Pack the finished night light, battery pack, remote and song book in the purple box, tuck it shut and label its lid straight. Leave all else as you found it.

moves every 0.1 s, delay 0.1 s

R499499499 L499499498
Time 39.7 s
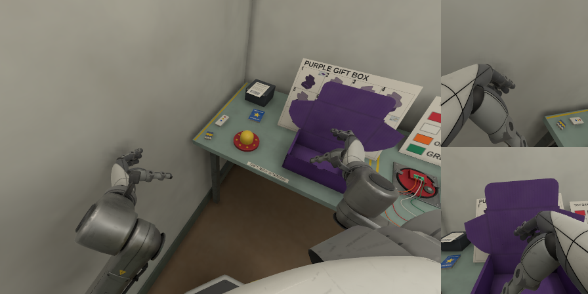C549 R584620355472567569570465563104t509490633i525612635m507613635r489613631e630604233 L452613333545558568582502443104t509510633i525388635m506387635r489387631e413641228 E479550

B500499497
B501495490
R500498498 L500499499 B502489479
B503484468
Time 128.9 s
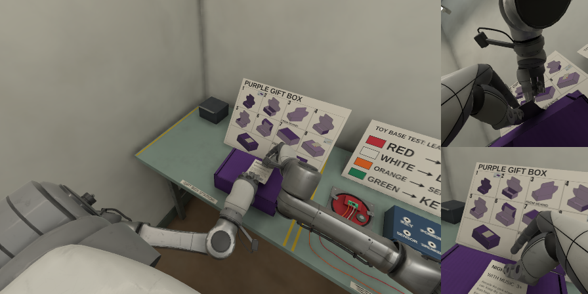C545 R542636368464583542550479584011t515531634i516569636m507547580r489544571e607608260 L529634346538547580477588459000t518455634i519443635m507452567r489454560e417633302 E533546

R500503498 Lt500491497
Rt500499501 Lt500491497
L501499499499500500500t500493498i500506498
R501502500 L501499500495500503500t500498499i500502499
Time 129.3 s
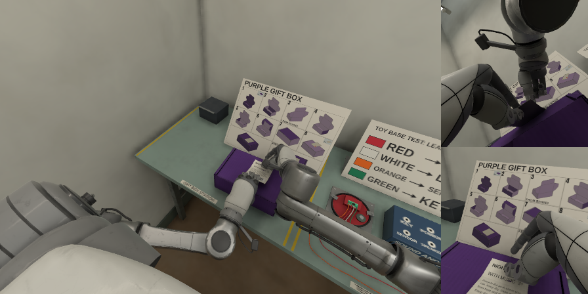C545 R542637368464583542550479584009t516533633i516569636m507547580r489544571e607609260 L529634346538547580477588459000t518455634i519443635m507452567r489454560e417633303 E533546

Rt499497501 L501498501490500505500t500501500i501500500e503501500
Rt499496501 L500497501488499506500i501499500
L500496500488499506500t500501500i500499500
L498496496490500505500t500502500
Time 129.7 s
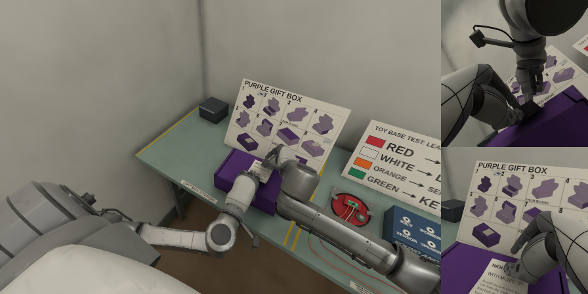C545 R542637368463583542550479584008t516534634i516569636m507547580r489544571e607609260 L529634346535558574473582449000t517456634i519442635m507452567r489454560e418633303 E533546

Rt499495501 L497497493493500503500t499504500i499497500
L497497494497500502500t499506500i499495500m500501503r500501503
Lt499506500m500501504r500501506
Lt499506500i499496500m500501509r500501506
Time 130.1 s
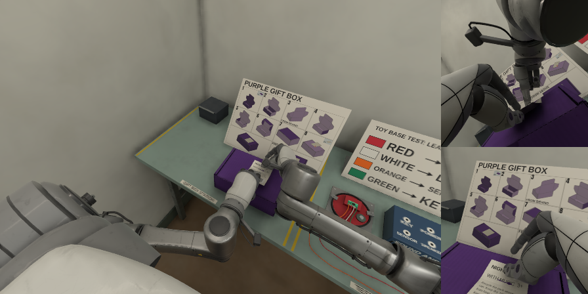C545 R542637368463583542550479584010t515532634i516569636m507547580r489544571e607608259 L528634345531567567468574441000t517461634i518438635m507452569r489455562e418634301 E533546

Lt499505500m499499505r500501506
Rt499496501 Lm500500503r500501505
L498498495m500500502r500501504
L497498493m500500502
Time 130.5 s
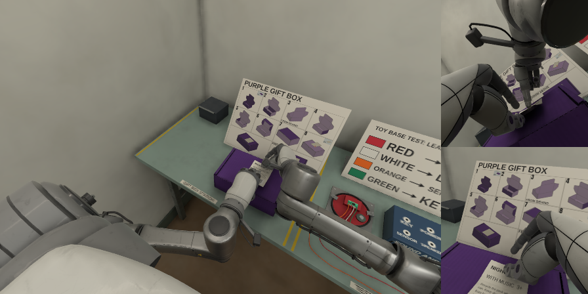C545 R542637368463583542550479584010t515532634i516569636m507547580r489544571e607608260 L528634345531567567468574441005t516465634i517435635m507452575r489456569e418634301 E533546

L496498492t500501500m500500502
R500503498 L495498493t500502500i499497500m500500502
R497503494 L488495495t499504500i499493500m500500502e489494500
R494503488 L479492498t499507500i499490500m500500502e479489502
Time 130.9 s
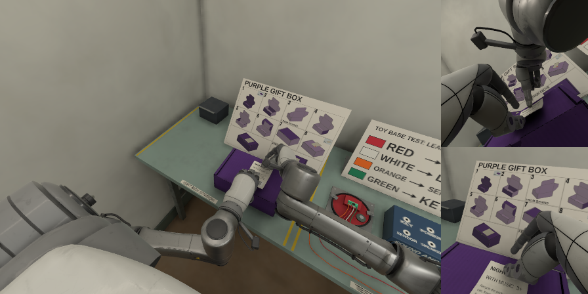C545 R542637368463583542550479584009t516533634i516569636m507547580r489544571e607609259 L526633342532567567468574441008t516467634i517434635m507453578r489456571e415634299 E533546

R491502484 L469489508t498509500i499489500m500500502e467481506
R490502482t499493501 L462488519t498510500i499489500e460472511
R489502482t499492501 L458488526t498511500i500489500e456465513
R490502482 L459489527i500492500e456461512
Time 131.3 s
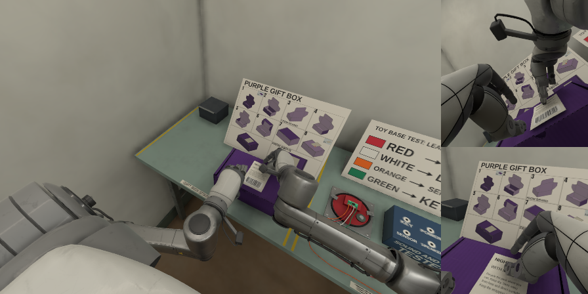C545 R539637362464583543550479584008t516534634i516569636m507547580r489544571e607612257 L513629347532567567468574441025t514478634i516420635m507453580r489456571e399623303 E533546

R490502481t499491501 L459489527t499505500e458457510
R490503481 L459488526e460453508
R490503481t498489502 L459487526e462451506
R490502481 L459487526e465449504
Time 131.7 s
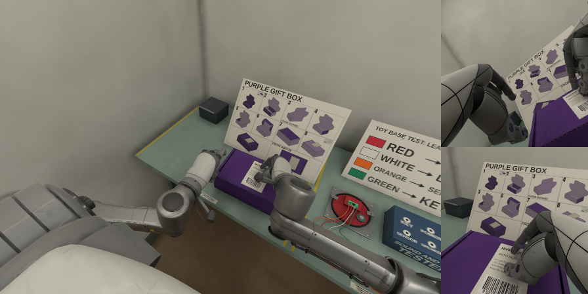C545 R535638355464583543550479584009t516533634i516569636m507547580r489544571e606615254 L496625358532567567468574441035t513484634i516414635m507453580r489456571e382603306 E533546

R490502482 L459488527e469446504
R491503483t498491502 L462489525e474448502
R493503486 L476493515e485467501
R495502490 L491497505
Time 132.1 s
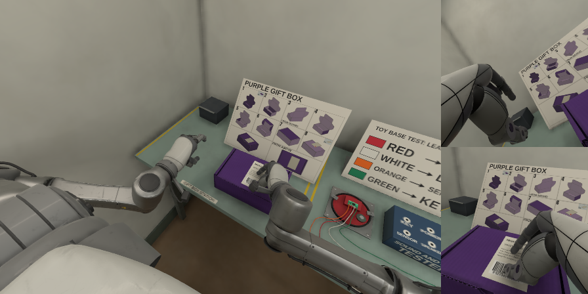C545 R532638349464583543550479584010t516532634i516569636m507547580r489544571e605616252 L481621368532567567468574441035t513484634i516414635m507453580r489456571e373586307 E533546

R498497496
R503491504t498490501
R512488518e507486513
R520487531t501503499e509480517
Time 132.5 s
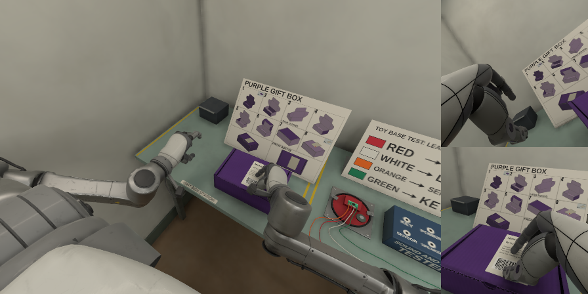C545 R531637348464583542550479584017t514525636i516569636m507547580r489544571e605617252 L479620370532567567468574441035t513484634i516414635m507453580r489456571e372583307 E533546

R524492539t501508499e507480517
R524498539e503484514
R520504531e501491510
R515508521t500502500e499496506
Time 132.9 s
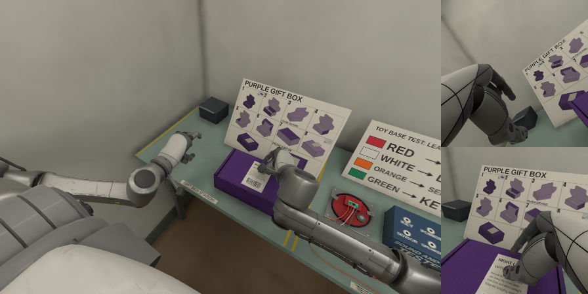C545 R539634363464583542550479584013t515529635i516569636m507547580r489544571e608609258 L479620370531567567468574441035t513484634i516414635m507453580r489456571e372583307 E533546

R508509510
R503507503
R500504498
R499503495
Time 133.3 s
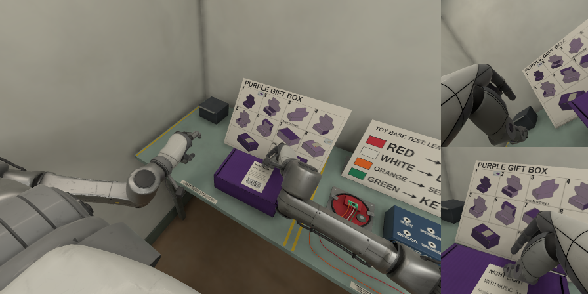C545 R543637369463583542550479584010t515532634i516569636m507547580r489544571e608608260 L479620370531567567468574441035t513484634i516414635m507453580r489456571e372583307 E533546

R496503491t500499500
R492502486
R489502481t499494501
R488501478t499493501
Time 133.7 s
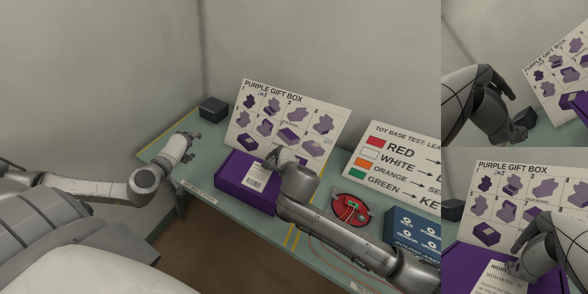C545 R542637366464583542550479584006t516536633i516569636m507547580r489544571e607610258 L479620370531567567468574441035t513484634i516414635m507453580r489456571e372583307 E533546

R488501477t499492501e499506493
R488502477t499493501
R487502477t499493501
R487502477
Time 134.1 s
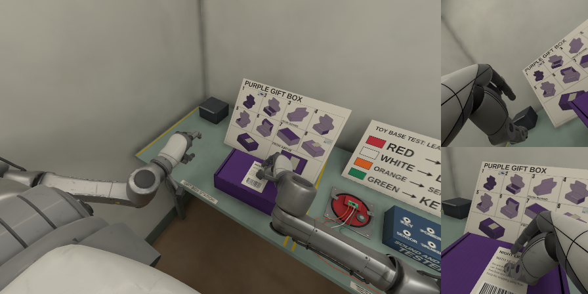C545 R536638357464583543550479584008t516534633i516569636m507547580r489544571e606614254 L479620370531567567468574441035t513484634i516414635m507453580r489456571e372584307 E533546

R488502478t499493502e497507494
R489502480t499493502
R490502483t499493502
R492502486t499492502
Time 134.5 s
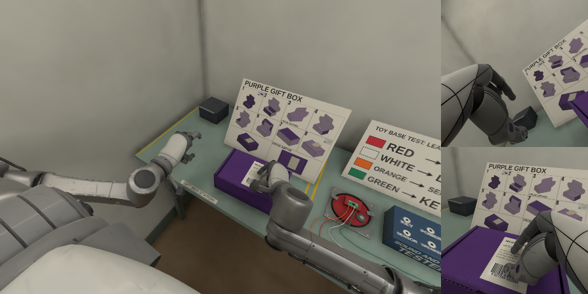C545 R532638349464583543550479584009t516533634i516569636m507547580r489544571e605617251 L479620370532567567468574441035t513484634i516414635m507453580r489456571e372583307 E533546

hold
hold
Rt499491501
hold
R499500497t498491501i500501500
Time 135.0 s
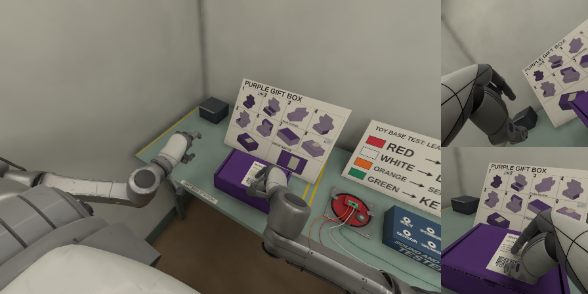C545 R530638347464583542550479584009t516533634i516569636m507547580r489544571e605618251 L479620370531567567468574441035t513484634i516414635m507453580r489456571e372583307 E533546

R498488495t498487501i500504500
R500475492t497483501i500507500e505491507
R513469488t499489499i500510499e517486501
R529473484t499495499i499511500e528484489
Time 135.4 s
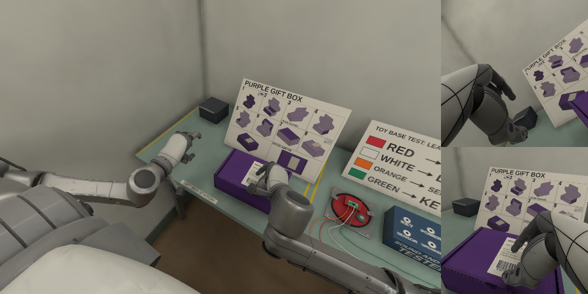C545 R532630344464583542550479584029t513517635i517576636m507547581r489544571e608615251 L479620370532567567469574441035t513484634i516414635m507453580r489456571e372583307 E533546

R543479481t500498499i500510500e537483477
R550483481e540481469
R553485482i500503500e540479465
R553485482e539476462
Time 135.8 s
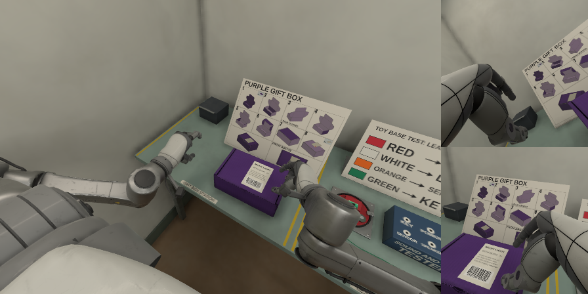C545 R551623337464583543550479584035t513515634i516586636m507547581r489544571e623607240 L479620370532567567468574441035t513484634i516414635m507453580r489456571e371583307 E533546

R553485481e537473460
R549486482e532473461
R532491488
Rt500501500
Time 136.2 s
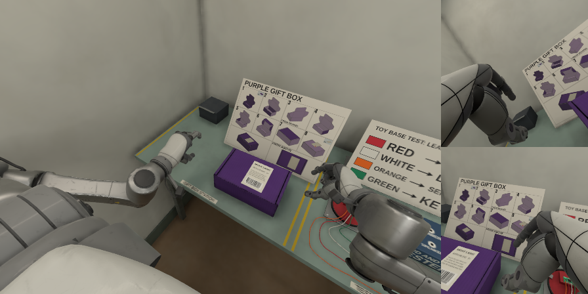C545 R568618331464583542550479584035t513515634i516586636m507547581r489544571e634599227 L479620370532567567468574441035t513484634i516414635m507453580r489456571e371583307 E533546

hold
hold
hold
hold
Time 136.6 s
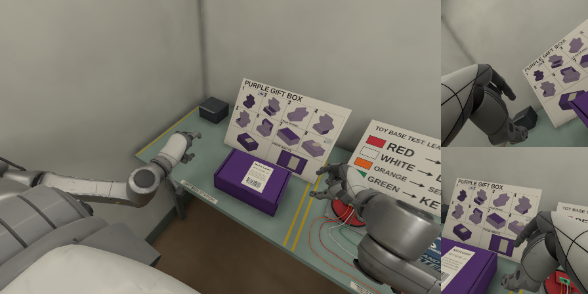C545 R569617331464583542550479584035t513516634i516586636m507547581r489544571e636597225 L479620370532567567468574441035t513484634i516414635m507453580r489456571e372583307 E533546

hold
hold
hold
hold
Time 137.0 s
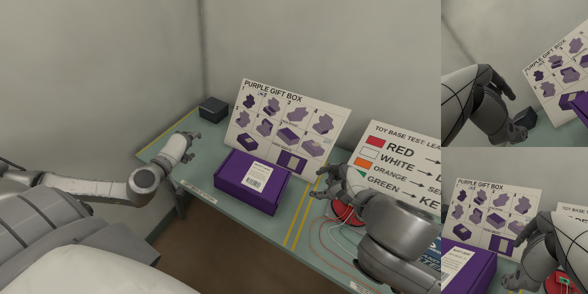C545 R569617331464583542550479584035t513516634i516586636m507547581r489544571e635597225 L479620370531567567468574441035t513484634i516414635m507453580r489456571e371583307 E533546

R501499499
hold
hold
hold
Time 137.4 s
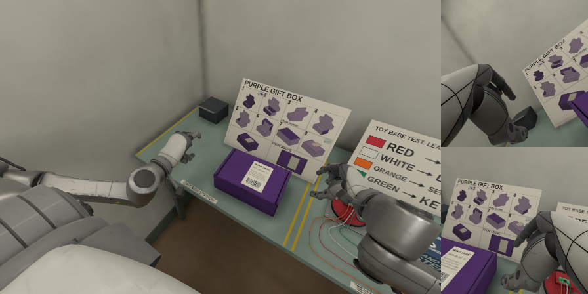C545 R569617331464583542550479584035t513516634i516586636m507547581r489544571e635597225 L479620370531567567468574441035t513484634i516414635m507453580r489456571e371583307 E533546

done
